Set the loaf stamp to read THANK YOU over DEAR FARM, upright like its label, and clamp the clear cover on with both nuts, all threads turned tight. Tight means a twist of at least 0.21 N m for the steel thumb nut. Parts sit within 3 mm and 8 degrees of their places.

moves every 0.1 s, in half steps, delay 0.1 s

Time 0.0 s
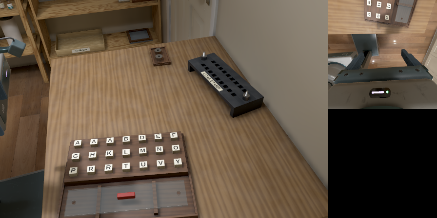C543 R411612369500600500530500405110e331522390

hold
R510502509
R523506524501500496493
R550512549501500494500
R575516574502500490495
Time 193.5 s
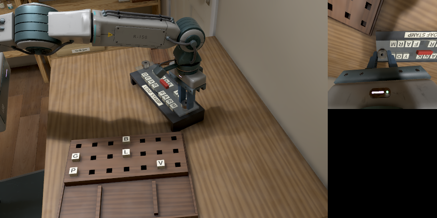C543 R515654421500600500443500582038e429582408

R500502500500492500500
R498498500502456500500
R500498500500416500500
R501500502500392500500
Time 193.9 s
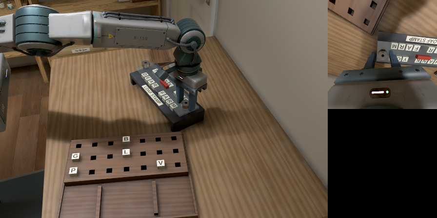C543 R515654421500600500422500563038e429583408

R499500504500388500500
R500500500502388500500
R500500500500388500500
R500500500500388500500
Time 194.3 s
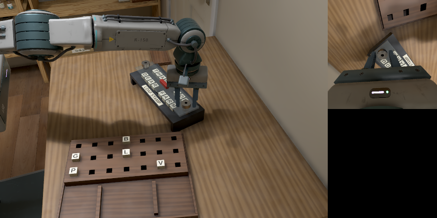C543 R515654421500600500400500499038e429584406

R500500500500388500500
R500500498500388500500e501506496
R500500498500388500500
R500500500500388500500
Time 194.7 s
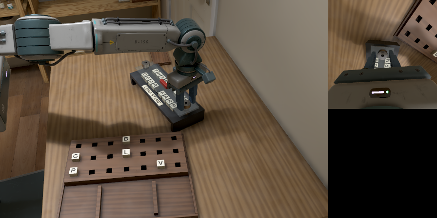C543 R515654421500600500437500422038e429586405

R500500500500388502500
R500500500500388502500
R500500502500388500500
R500500500500388500500
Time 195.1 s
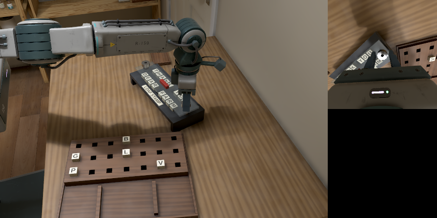C543 R515654421500600500501500400038e429587404

R500500500500388500500
R501500502500388500500
R500500500500388500500
R500500500500388500500
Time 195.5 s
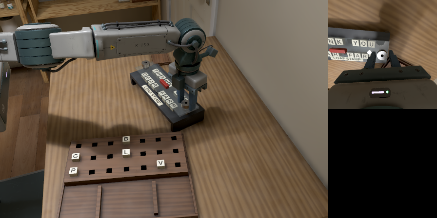C543 R516654422500600500578500437038e429590403

R500500500500388500500
R500500500500388500500
R500500500500388500500
R500500500500388500500
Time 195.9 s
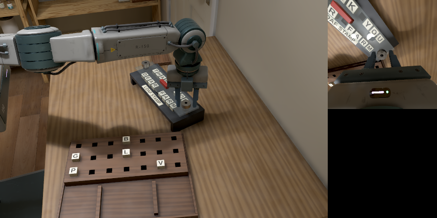C543 R515654421500600500600500500038e429591402

R500500500500388500500
R500500500500388500500
R500500500500388500500e501494504
R500500500500386500500
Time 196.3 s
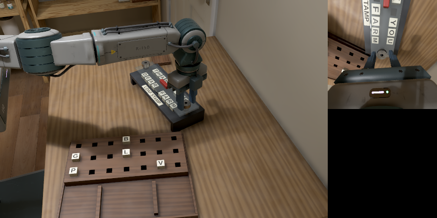C543 R515654421500600500563500577038e430592402

R500498500500394500500
R500502500500432500500
R500502500500472500500
hold
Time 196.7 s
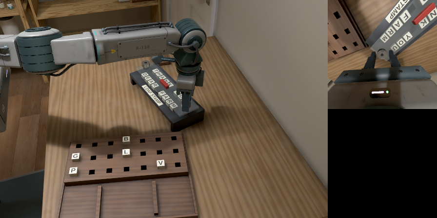C543 R516654422500600500518500598038e430592402

hold
hold
R500498500500500500480
hold
hold
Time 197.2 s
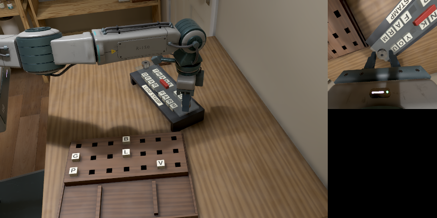C543 R515654421500600500518500598027e430592402

hold
R500500500500526500500
R500500500500570500500
R500500500500604500500
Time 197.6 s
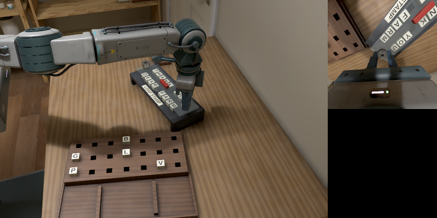C543 R515654421500600500529500596027e430592402

R500500502500616500500e501484506
R500500502498618500500
R501500502498620500500
R501500502500620500500
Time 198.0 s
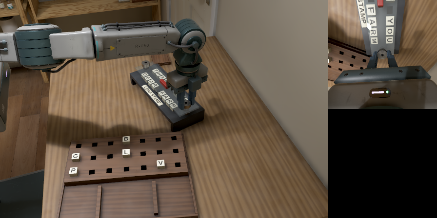C543 R515654421500600500593500536027e429589403

R501500504500618500500
R503500505500618500500
R503500505500618500500
R503500505500620500500
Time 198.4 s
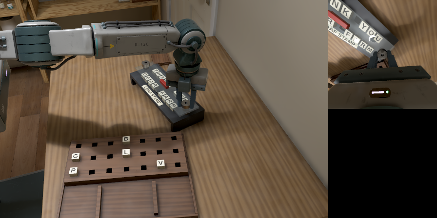C543 R515654421500600500589500455027e429588404

R503500503500620500500
R503500503500620500500
R505500503498618500500
R505500503498618500500
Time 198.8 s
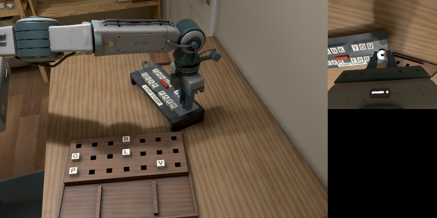C543 R515654421499600500527500404027e429586405

R506500501499620498500
R504500499499620498500
R504500499499620498500
R504500499499618498500
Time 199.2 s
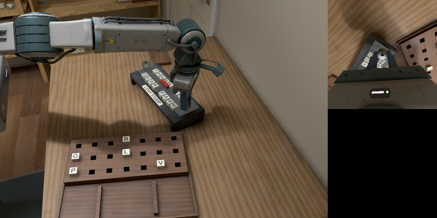C543 R515654422499600500447500415027e429585406

R504500499498618500500
R502500499498620500500
R502498499498620500500
R502498499498620500500e500498502
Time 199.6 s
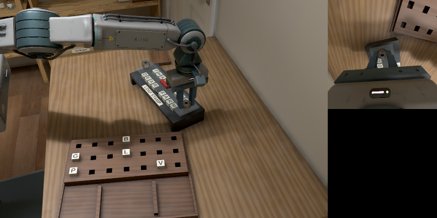C543 R515654422500600501402500482027e429583408

R502498499498620500500
R500498498498620500500
R500498498498618500500
R500498498498594500500
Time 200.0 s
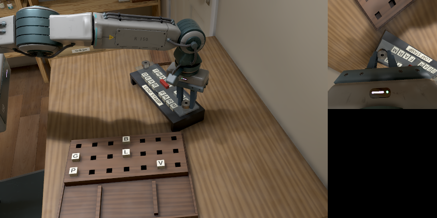C543 R516654422500600501415500553027e429583408

R499498498498550501500
hold
hold
R499498498500500500511
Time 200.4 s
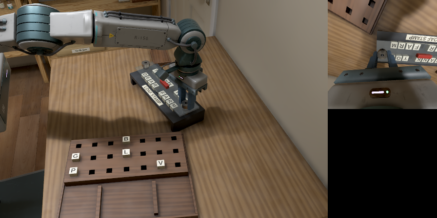C543 R516654422500600500436500577027e429582409

hold
hold
hold
R500500502498492500500
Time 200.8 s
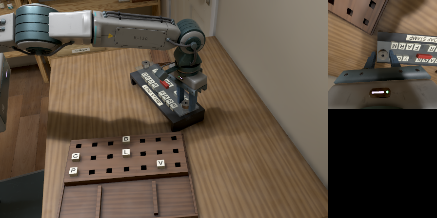C543 R516654421500600500436500577038e429582408

R500500502498456500500
R501500502500416500500
R501502502501394502500
R500500500500388500500
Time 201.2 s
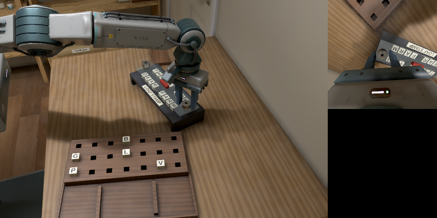C543 R516654422500600500412500548038e429582408

R498500500500388500500
R498498500500388500500
R500500498500388500500
R500500498500388500500
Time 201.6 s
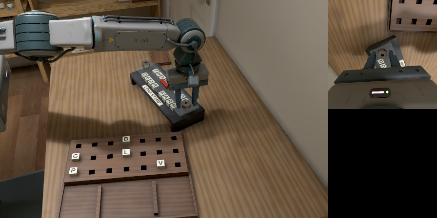C543 R516654422500600500404500472038e429584406

R500500500500388500500
R500500500500388502500
R500500500500388502500
R500500500500388500500
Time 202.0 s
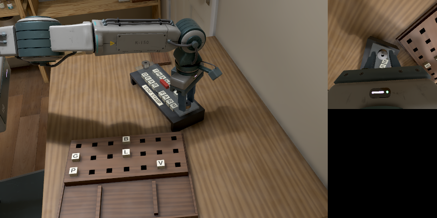C543 R516654422500600499452499412038e429587405

R500500500500388500500
R500500500500388500500
R500500500500388500500
R500500500500388500500
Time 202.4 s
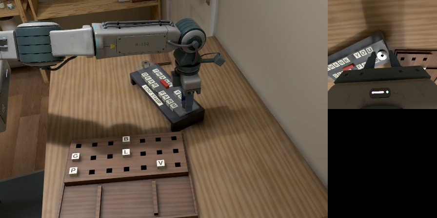C543 R516654422500600500537500407038e429589403

R500500500500388500500
R500500502500388500500
R500500500500388500500
R500498500500386500500
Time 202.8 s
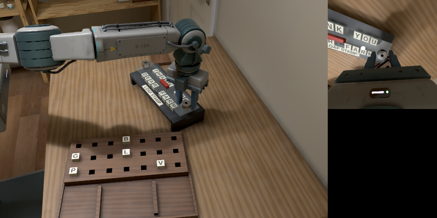C543 R516654422500600500588500452038e429590403

R500498500500388500500
R500500500500388500500
R500500500500388500500
R500500500500388500500
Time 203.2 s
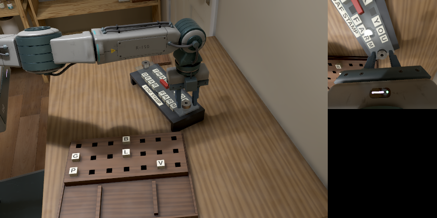C543 R516654421500600500596500528038e430592402

R500500500500388500500e501492504
R500500500498388500500
R500498500500388500500
R500500500500394500500
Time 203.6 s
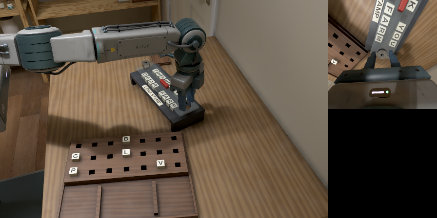C543 R516654422500600500548500588038e430591403

R500500498500430500500
hold
hold
hold
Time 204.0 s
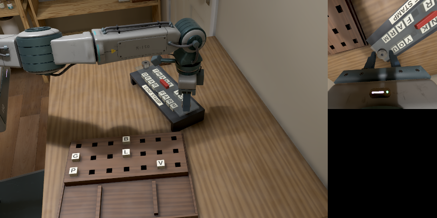C543 R516654422500600500509500600038e430592402

R500500500500500500480
hold
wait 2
R500500500500508500500
R500500500500544500500
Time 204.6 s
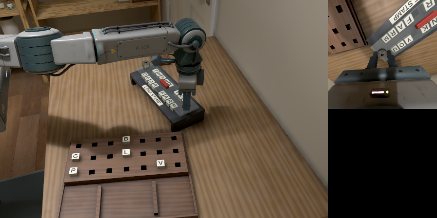C543 R516654421500600500509500600027e430592402

R500500500500586500500
R500500500500608500500
R500500502500614500500
R500500502500614500500
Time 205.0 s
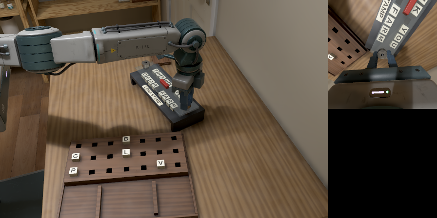C543 R516654421500600500563500578027e430591403

R500500502500614500500
R500500502500614500500
R501500502500614500500
R501500504500614500500
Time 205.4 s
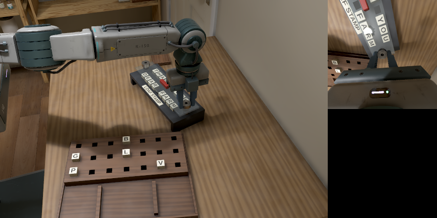C543 R515654421500600500600500509027e430590403

R501500504500614500500
R503500505500614500500e500486510
R503500503498614500500
R503500503498614500500
